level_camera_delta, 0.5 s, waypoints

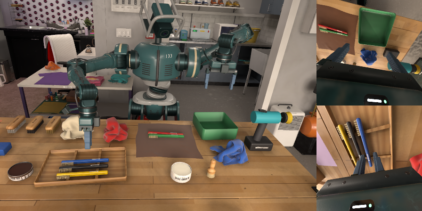R -248 519 710, 1 97 -24, -14 24 96, 24. L 305 339 969, 0 100 0, 100 0 3, 110. Base. Camera 604, 2 43 90, 100 -6 0

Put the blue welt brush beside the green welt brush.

R489527481498499500500 L500500500 B500500500
